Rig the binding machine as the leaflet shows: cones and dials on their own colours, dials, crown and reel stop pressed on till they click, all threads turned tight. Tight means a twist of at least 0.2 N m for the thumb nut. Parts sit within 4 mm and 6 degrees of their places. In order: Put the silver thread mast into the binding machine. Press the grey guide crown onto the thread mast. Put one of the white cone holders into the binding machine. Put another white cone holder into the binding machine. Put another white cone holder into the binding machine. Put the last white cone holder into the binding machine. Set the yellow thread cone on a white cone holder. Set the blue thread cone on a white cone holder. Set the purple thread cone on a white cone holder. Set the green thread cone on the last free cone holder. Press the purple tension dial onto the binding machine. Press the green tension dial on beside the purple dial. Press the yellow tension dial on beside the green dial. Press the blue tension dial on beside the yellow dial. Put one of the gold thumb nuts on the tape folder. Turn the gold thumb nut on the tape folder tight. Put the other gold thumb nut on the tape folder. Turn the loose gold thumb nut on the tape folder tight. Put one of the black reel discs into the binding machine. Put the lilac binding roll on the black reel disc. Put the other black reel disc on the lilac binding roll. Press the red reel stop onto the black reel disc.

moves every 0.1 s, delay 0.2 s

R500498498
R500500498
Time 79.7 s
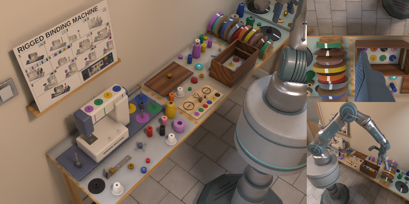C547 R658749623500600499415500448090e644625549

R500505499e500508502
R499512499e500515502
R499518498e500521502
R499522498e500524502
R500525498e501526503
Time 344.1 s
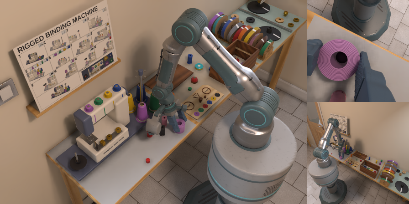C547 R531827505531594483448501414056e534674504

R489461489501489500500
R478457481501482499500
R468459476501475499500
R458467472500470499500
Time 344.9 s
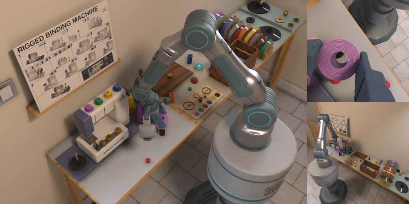C547 R510801491536593503500503400056e539661481

R446485468499466501500
R446485468500467501500
R446485469500467501500
R445485468500467501500
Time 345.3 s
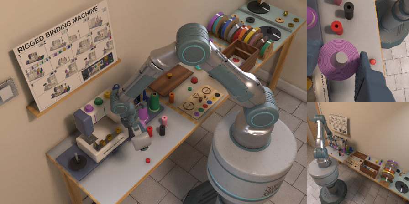C547 R487795478531593518547502412056e533665468

R444485469500466502500
R443487470501467502500
R442490473501468502500
R439495479500470502500
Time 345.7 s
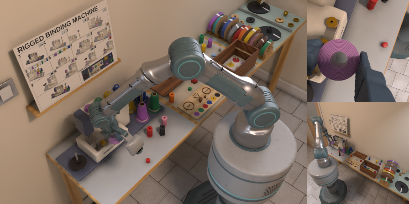C547 R464790465518594530583502444056e528671457

R439500485500473502500
R445505492500477501500
R454509495500482500500
R469508499500488499500
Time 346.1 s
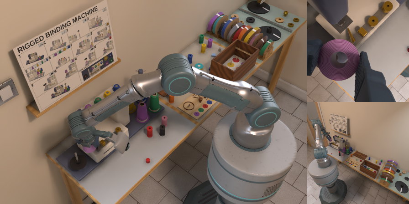C547 R438789457504594535598503482056e521682450

R482506500500493500500
R493503501
hold
R501499501500500500500
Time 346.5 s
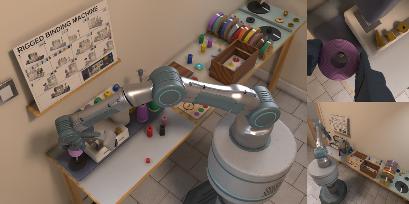C547 R426792456500594535600501498056e513695449

hold
hold
R501503500
R500508500
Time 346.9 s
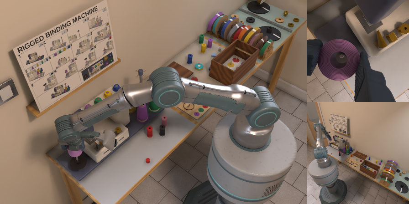C547 R426793457500594535600501498056e513695449

R500512500
R501513499
R502519499
R502525500500499501500
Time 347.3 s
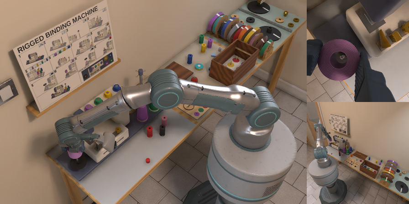C547 R425797457500594535600501498056e512697449

R501529500
R502529500
R502523500500500500500
R501516500
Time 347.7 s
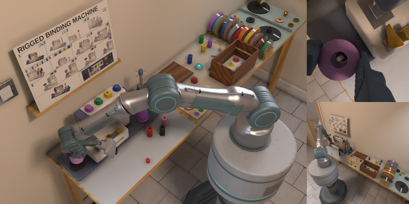C547 R426808457499594535600501499056e510702449

R501506500
hold
hold
R501499499500500500511
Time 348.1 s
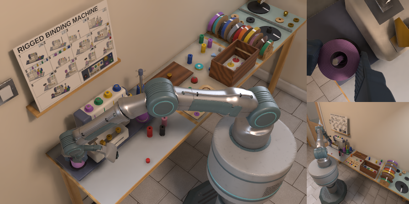C547 R426814457499594535600501499056e508707449

hold
hold
R502498500
R502497500
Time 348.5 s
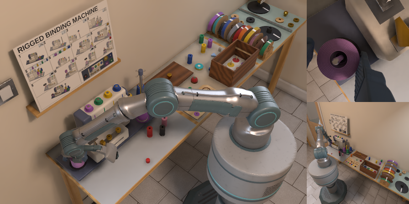C547 R426814456499594535600501499067e508707448

R504492498
R506486496500500501500
R509477496499501503500
R514470499498501505490
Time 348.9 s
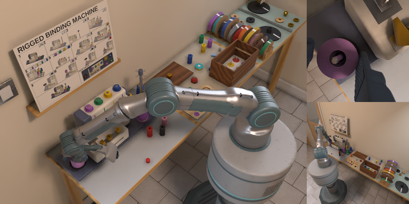C547 R426812456499594535600501499067e509704448

R526465506497502507500
R539465514496503508477
R549471522495504507500
R554480528494505504500
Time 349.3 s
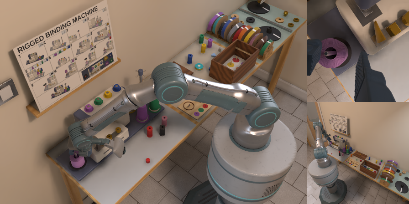C547 R434801457492594532600509497053e516690449

R554487534494507501500
R552489540494508500500
R550491543494509500500
R550491544494510500500
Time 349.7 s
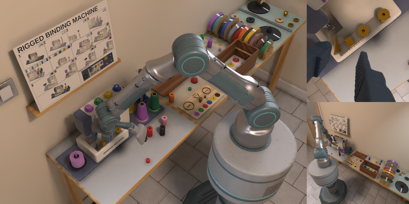C547 R457793471488596524598515486043e534665461

R548491544494510500500
R547491545494510500500
R547492546494510500500
R548492546495510500500
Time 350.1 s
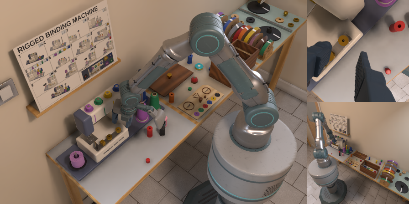C547 R474790487490598518595515474043e544657469

R547491545495511500500
R546491545495511500500
R546491547494510499500
R544491548494510499500
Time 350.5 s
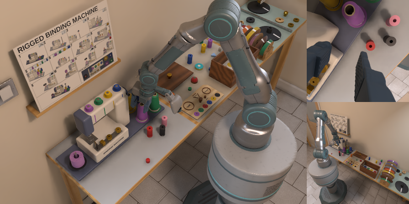C547 R496786508491599510589513457043e559649482

R539490551494510498500
R532489553493509496500
R518486557493507492500
R503485558493504489500
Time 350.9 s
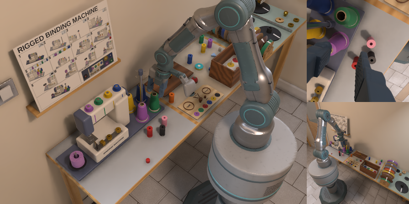C547 R510783526493600502583507445043e567647489

R488485550494500487500
R479487538496496487500
R480490523498495489500
R486493511500495493500
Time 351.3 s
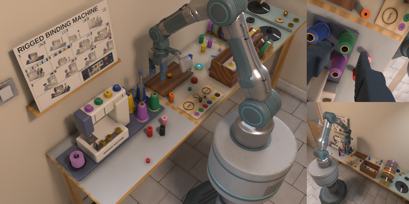C547 R510778547507599492581489442043e563653502

R493496504
hold
hold
R501498500500500500500
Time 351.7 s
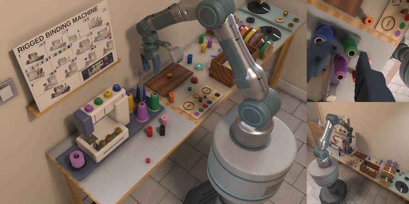C547 R505776552516598491583482447043e555659506

hold
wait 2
B501497500
B502492500
B504485500
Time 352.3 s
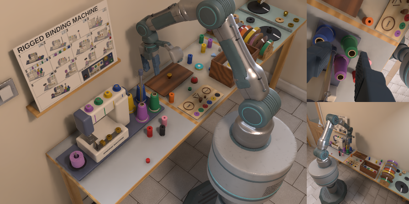C547 R505776552516598491583481447043e556659507

B506479500
B508473500
B510468500
B512462500
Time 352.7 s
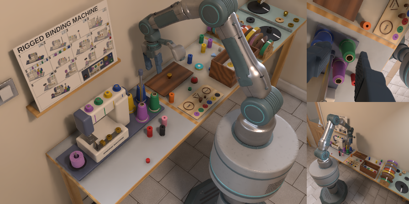C547 R510776557516598491583482447043e561659513

B513456500
B514451500
B515447500
B517443500
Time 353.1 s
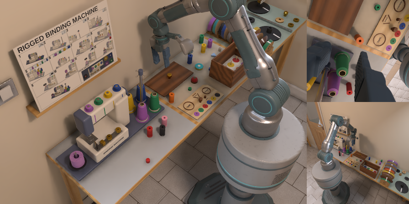C547 R519776568516598491583481447043e570659523

B518439500
B519435500
B520432500
B521430500
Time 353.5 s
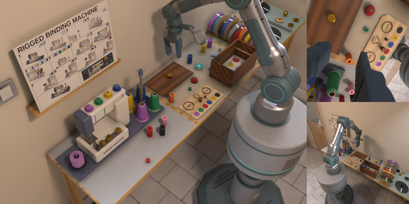C547 R537776589516598491583481447043e590659546

B521428500
B522427500
B522426500
B522425500
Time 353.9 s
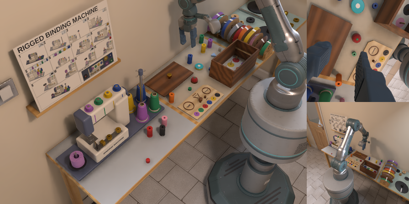C547 R558776611516598491583481447043e611659568

B522425501
B522426501
B521428500
B521430500
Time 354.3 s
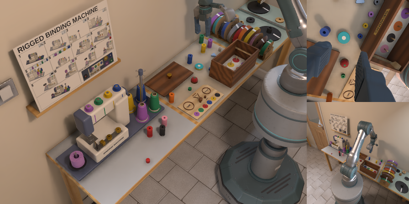C547 R579776635516598491583482447043e632659592

R501499499 B520432500
B519434500
B518437500
B517441500
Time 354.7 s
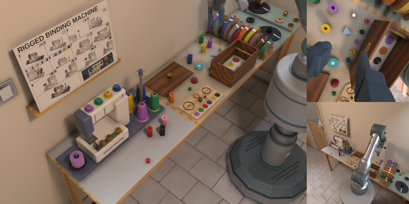C547 R597776655516598491583482447043e647659609

B516445500
B515450500
B514455500
B512460500
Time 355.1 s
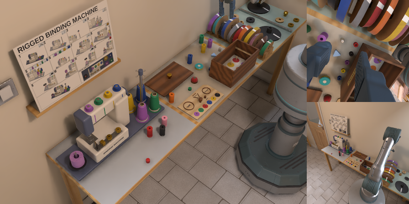C547 R616776676516598491583482447043e668659632

B510466500
B508471500
B507477500
B505483500
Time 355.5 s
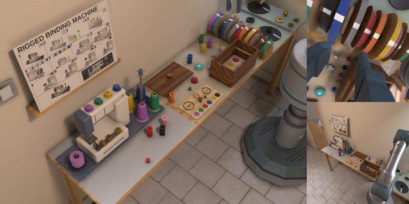C547 R627776688516598491583482447043e678659644

B503490500
hold
hold
hold
